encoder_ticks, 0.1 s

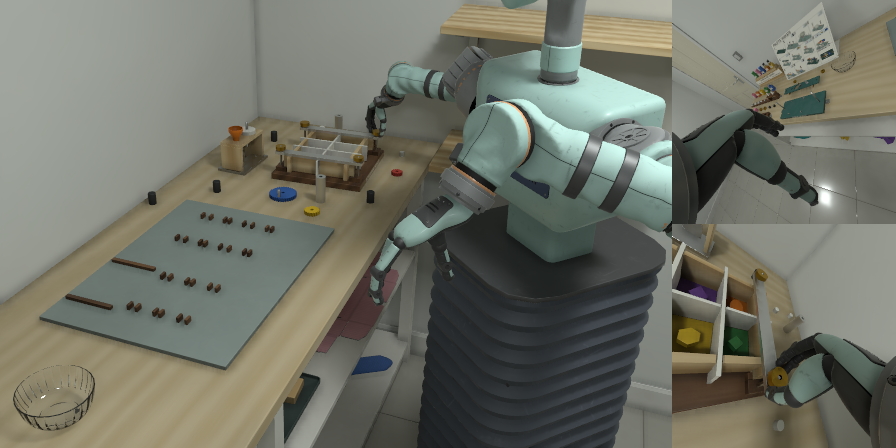R joints -51 37 61 89 67 -70 51, -54 -761 89, -1 2 -100, 8 -100 -3, 28, tips 12 19 104, 20 61 105, 5 59 105. L joints 72 88 -44 113 108 -93 73, 483 315 361, 0 0 -100, -100 0 0, 81, tips 13 10 103, 18 -89 104, 3 -90 105. Torso joints 294. Base. Camera 877 921 828, -38 -79 -48, -91 42 2
1463,2466,2740,3058,2811,1257,2626,28,12,19,104,20,61,105,5,59,105,2864,3050,1552,3335,3277,991,2882,81,13,10,103,18,-89,104,3,-90,105,294,0,0,2048

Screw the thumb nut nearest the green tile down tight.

1481,2458,2791,2972,3023,1306,2180,29,12,18,104,20,61,105,5,59,105,2865,3049,1552,3335,3276,990,2883,81,13,10,103,18,-89,104,3,-90,105,295,0,0,2048
